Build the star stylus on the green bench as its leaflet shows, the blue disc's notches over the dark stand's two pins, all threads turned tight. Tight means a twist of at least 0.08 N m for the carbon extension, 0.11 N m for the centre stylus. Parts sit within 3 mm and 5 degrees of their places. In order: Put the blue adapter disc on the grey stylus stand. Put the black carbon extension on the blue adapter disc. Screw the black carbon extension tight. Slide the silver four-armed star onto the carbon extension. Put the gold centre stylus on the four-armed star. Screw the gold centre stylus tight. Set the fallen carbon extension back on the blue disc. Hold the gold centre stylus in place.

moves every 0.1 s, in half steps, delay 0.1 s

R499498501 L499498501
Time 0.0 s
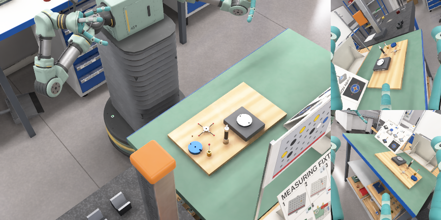C550 R420757582599507491490517402142t500418647i571541647m429541647e351814557 L560762609449507414414501551142t500582647i571459647m429459647e570819687

R499494501 L499494501
R499484501e501488499 L499484501e500486497
R500470503e501474499 L499468501e500470497
R498452504e500456500 L498450504e500454497
R498436504e497440500 L498436504e500440497
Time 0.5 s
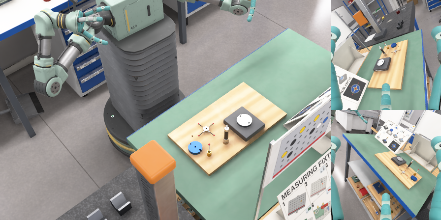C550 R420755582599507491490517402142t500418647i571541647m429541647e351812557 L560760609449507414414501551142t500582647i571459647m429459647e570817687

R498428504e496432501 L498428504e502432496
R499426501e497430500 L499426501e502430496
R499434501e500438500 L499434501e501436499
R499440501e503446500 L499442501e500444500
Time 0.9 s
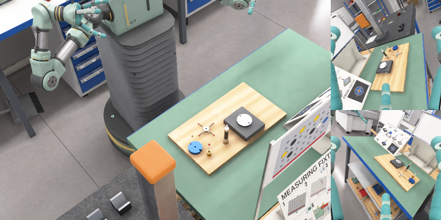C550 R420745582599507491490517402142t500418647i571541647m429541647e350800557 L560749609449507414414501551142t500582647i571459647m429459647e571805686

R499440501e503446500 L499440501e500444500
R500440503e503444500 L499440501e499442499
R498436504e503442500 L497436503e500438497
R498434504e503440500 L497434503e499438499
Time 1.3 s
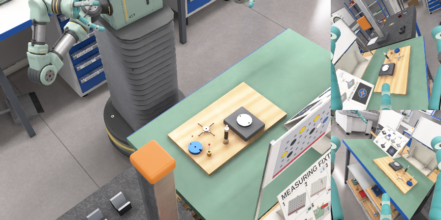C550 R420737582599507491490517402142t500418647i571541647m429541647e350794557 L560742609449507414414501551142t500582647i571459647m429459647e571799686

R497434503e503438500 L498434504e499436499
R499436501e503440500 L500434503e499436499
R499442501e507448499 L500442503e497444500
R499456501e508462500 L499456501e497456500
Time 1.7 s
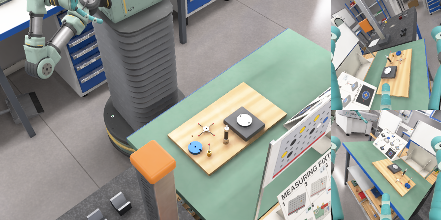C550 R420727582599507491490517402142t500418647i571541647m429541647e350784557 L560732609449507414414501551142t500582647i571459647m429459647e571790686

hold
hold
hold
hold
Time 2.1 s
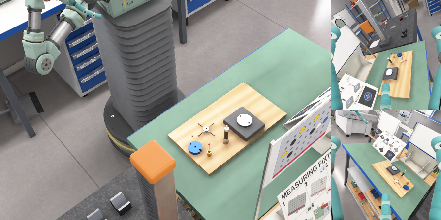C550 R420723582599507491490517402142t500418647i571541647m429541647e351780557 L560727609449507414414501551142t500582647i571459647m429459647e570784687

hold
R498496504 B503498498
B510493492
B521486484
B532478476
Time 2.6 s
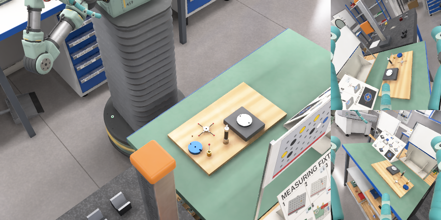C550 R420722582599507490489517402142t500418647i571541647m429541647e350779556 L560727608448507415415501552142t500582647i571459647m429459647e570784684

B541471469
B548466463
B553462458
B556460456
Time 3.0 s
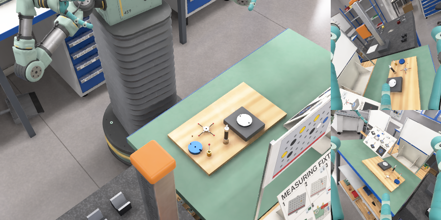C550 R413722564598507482481517403142t500418647i571541647m429541647e341780545 L555727578442507419419501558142t500582647i571459647m429459647e571784654

B556459456
B554461457
B550464460
B544469465
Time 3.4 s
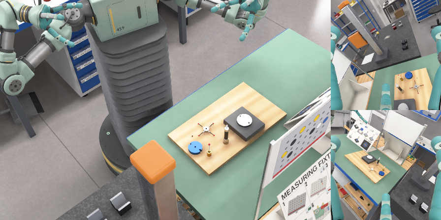C550 R397722537595507469468517407142t500418647i571541647m429541647e322779527 L539727532431507428428501569142t500582647i571459647m429459647e565784602

B537474472
B527481479
B517489487
hold
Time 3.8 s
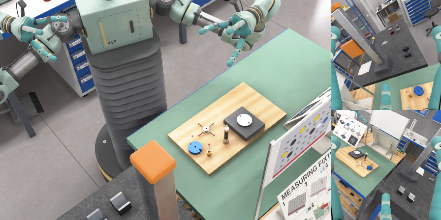C550 R387723524593507463462518409142t500418647i571541647m429541647e314779520 L529727509426507433433501574142t500582647i571459647m429459647e561784582

hold
hold
hold
hold
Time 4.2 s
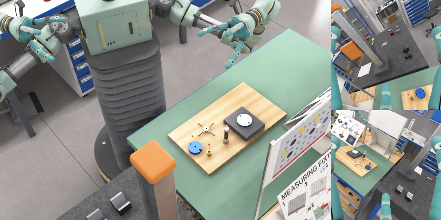C550 R387722525592507462461517409142t500418647i571541647m429541647e313779520 L529727509426507433433501574142t500582647i571459647m429459647e561784579

hold
hold
hold
hold
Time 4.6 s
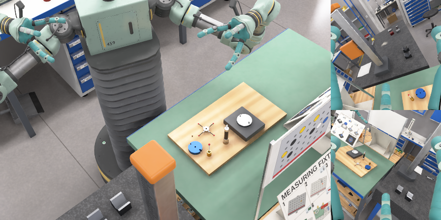C550 R386722523592507462461518409142t500418647i571541647m429541647e313779519 L528727507426507433433501574142t500582647i571459647m429459647e561784579

hold
hold
hold
hold
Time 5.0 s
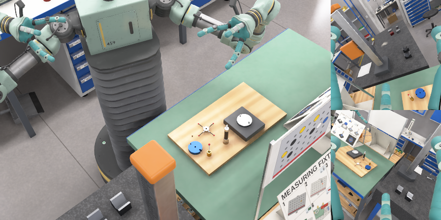C550 R386722524592507462461517409142t500418647i571541647m429541647e313779519 L528727508426507433433501574142t500582647i571459647m429459647e561784579

hold
L493508487505496496500t500493500i494503500m506503500
L488518468509494491500t500488500i489506500m511506500
L478538442518488485500t500489500i490506500m510506500
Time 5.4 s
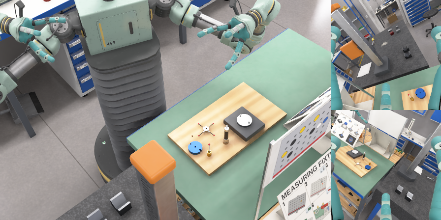C550 R386722523592507462461517409142t500418647i571541647m429541647e313779519 L528727507426507433433501574142t500580647i569460647m431460647e561784579

L470554422525484480500t500491500i491506500m509506500
L465568414530482475500t500494500i490506500m509506500
L464578416533480473500t500495500i490506500m510506500
L463586427534478471500t500495500i490505500m510505500e490478469
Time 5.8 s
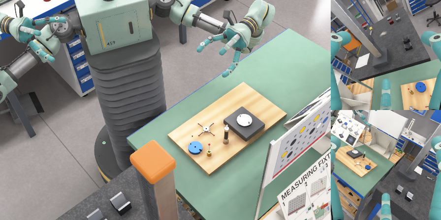C550 R386722523592507462461517409142t500418647i571541647m429541647e313779519 L525735497432521430428499570114t500566647i556468647m444468647e560781576

L464594437535478469500t500493500i490505500m510505500e489484471
L466600451535476469500t500492500i490506500m510505500e488488473
L467606461534478471500t500492500i496502500m508505500
L467610473534478471500t500492500i496503500m504503500
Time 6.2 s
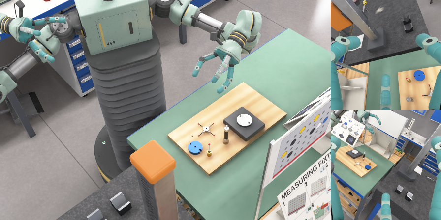C550 R386722523592507462461517409142t500418647i571541647m429541647e313779519 L520749486444543429421498561091t500558647i544474647m456474647e559778572

L468616484534478471500t500491500i497502500m503502500
L468622496535478469500t500492500
L469626506535478469500t500495499i489506498m511506498e490506485
L469628515534478471500t500498500i499500500m501500500
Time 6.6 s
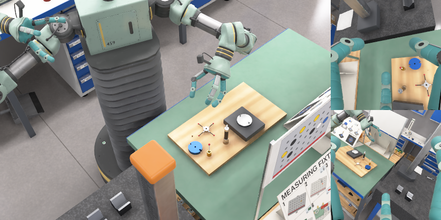C550 R386722523592507462461517409142t500418647i571541647m429541647e313779519 L515767482460563433414500552077t500548647i540477647m461477647e558777570

L470632517534478471500t500499500m498499500
L470632520534478471500
L470634520534478471500i502499500
L470634520534478471500e480488466
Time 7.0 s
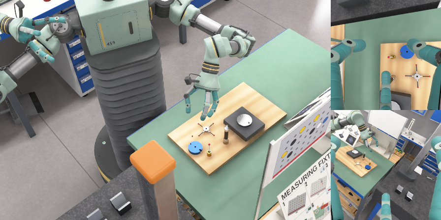C550 R386722523592507462461517409142t500418647i571541647m429541647e313779519 L511790485480581444409506541073t500545647i538478647m462478647e556779567

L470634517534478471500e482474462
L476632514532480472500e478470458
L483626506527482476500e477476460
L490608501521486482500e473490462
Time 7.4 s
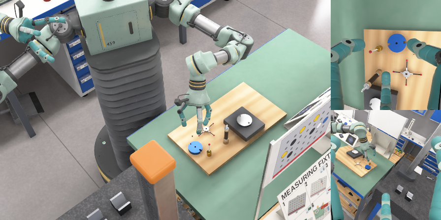C550 R386722523592507462461517409142t500418647i571541647m429541647e313779519 L507811487498591458406513533074t500545647i539477647m461478647e553776561

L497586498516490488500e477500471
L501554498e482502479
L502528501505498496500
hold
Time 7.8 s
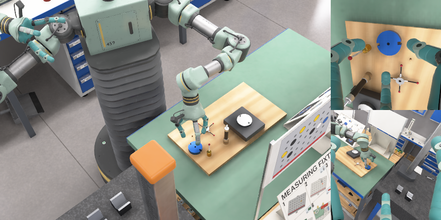C550 R386722523592507462461517409142t500418647i571541647m429541647e313779519 L506823487506594466406517529074t500545647i539477647m461478647e550775558

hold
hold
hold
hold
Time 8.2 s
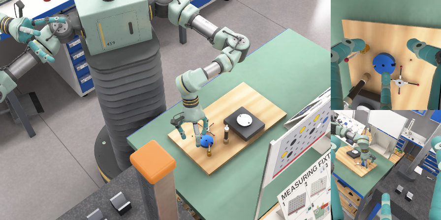C550 R386722523592507462461517409142t500418647i571541647m429541647e312779519 L506825487507594467406517529074t500545647i539477647m461478647e550775558

hold
L501496503
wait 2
L503490506498492503500t500495500i496503500m504502500
L509484509499484506500
L518478517498472508500t500495500i496503500m504502500
L527478522499464511500t500494499i492504499m508504499
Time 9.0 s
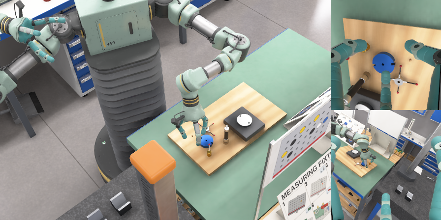C550 R386722523592507462461517409142t500418647i571541647m429541647e312779519 L506823487507594466404516525066t500541647i536480647m464479647e550775558

L537482528498456512500t500498500i498501500m502501500e520492525
L541488530497452514500e525488530
L540500531497452514500i502499500e524496532
L538508530498454512500e518506529
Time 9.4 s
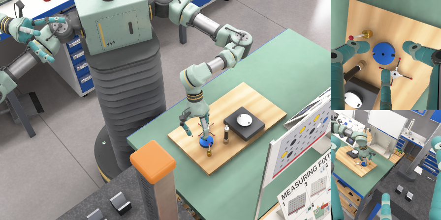C550 R386722523592507462461517409142t500418647i571541647m429541647e313779519 L511821491508594467401510503060t500538647i533481647m467481646e553774561

L529516523499460511500
L519518515500468509500m499500500
L509514509499480506500
hold
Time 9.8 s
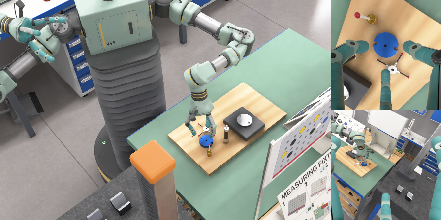C550 R386722523592507462461517409142t500418647i571541647m429541647e313779519 L516824494509594468402504483061t500539647i533481646m467481647e556775565

L503502504
hold
hold
L503502499505498503500
L503506495513498505500
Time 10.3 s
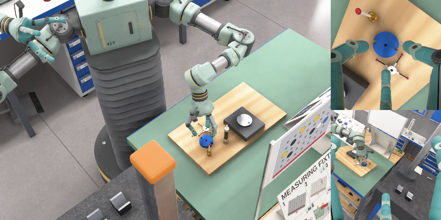C550 R386722523592507462461517409142t500418647i571541647m429541647e313779519 L516824494510594468402503480061t500539647i533481646m466481647e556776566

L504514489524498506500
L506518485534498510500
L505522482537496512500
L508524482539496513500
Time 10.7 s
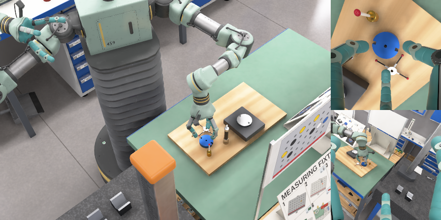C550 R386722523592507462461517409142t500418647i571541647m429541647e313779519 L516826493507597477402502479061t500539647i533481646m466481647e554776563

L506520485534496512500
L504516489527498508500
L503508495518498505500
hold
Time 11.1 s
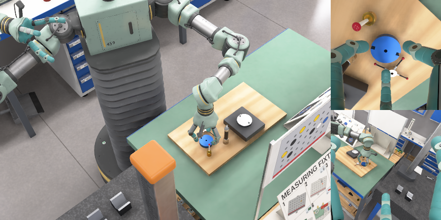C550 R386722523592507462461517409142t500418647i571541647m429541647e313779519 L517830491501600496403500478061t500539647i533481646m466481647e549774556

hold
hold
hold
L501506503
L501514503
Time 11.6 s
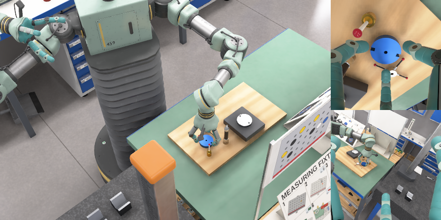C550 R386722523592507462461517409142t500418647i571541647m429541647e313779519 L517831490500600500403500477061t500539647i533481646m466481647e548773554

L501522503
L501524503502502501500
hold
L501510503
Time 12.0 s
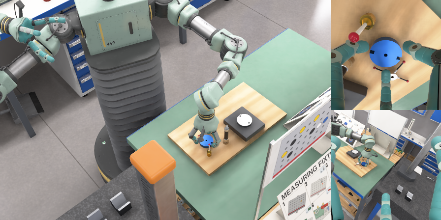C550 R386722523592507462461517409142t500418647i571541647m429541647e313779519 L517833490500600500403500477061t500539647i533481646m466481647e547775554

hold
Lt500495500i497502500m504502500
Lt500488500i490506500m510506500
Lt500488500i490506500m510506500
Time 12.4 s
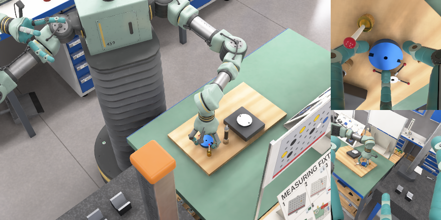C550 R386722523592507462461517409142t500418647i571541647m429541647e313779519 L517835490500600501402500478060t500538647i533481646m467481647e547776554

Lt500499500i496502500m504502500
Lt500494497i493504497m508504497
Lt500488495i485509494m515509494
Lt500483493i480512491m520512491
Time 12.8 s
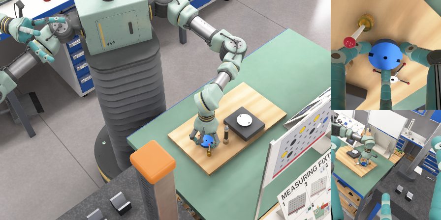C550 R386722523592507462461517409142t500418647i571541647m429541647e313779519 L517835490500600501402500478052t500533647i530483647m470483647e547776554

hold
Li481511492
Lt500484495
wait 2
L501486503499492502500
L501474503499484502500
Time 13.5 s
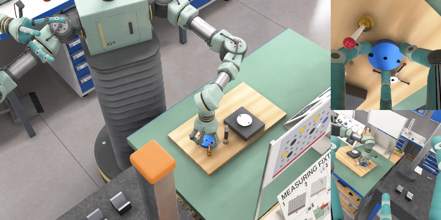C550 R386722523592507462461517409142t500418647i571541647m429541647e313779519 L517835490500600501402500478050t500532646i529483646m471483647e547776554

L501460503500470500500
L503452504500460500500
L503448504500452500500
L503446502498448499500
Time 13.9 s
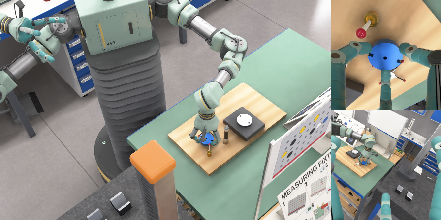C550 R386722523592507462461517409142t500418647i571541647m429541647e313779519 L517831490500600501406500467050t500532646i529483646m471483647e547774554

L504444505500446500500e498486495
L506444506500444500500
L506444506500444500500
L509446505500444500500
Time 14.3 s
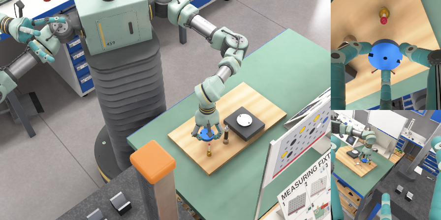C550 R386722523592507462461517409142t500418647i571541647m429541647e313779519 L518822491499600500420500440050t500532646i529483646m471483647e548771554

L510446506500446500500
L512446507500446500500
L513446510500446500500e506466501
L515446511500446500500
